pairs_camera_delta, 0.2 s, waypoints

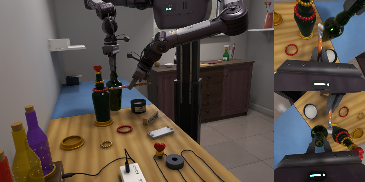R -125 -124 1067, 6 96 28, -20 29 -94, 26. L -31 -23 1018, -50 72 49, 18 -46 87, 10. Base. Camera 429, -6 -96 -27

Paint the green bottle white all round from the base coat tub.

R: position x=+0 y=-1 z=-1 rotation rx=-0.7 ry=+0.0 rz=+0.0 grip=-26 | L: position x=+0 y=+18 z=+8 rotation rx=+0.0 ry=+0.6 rz=+0.1 grip=-10 | base forward=+0 left=+0 turn_left=+0.0
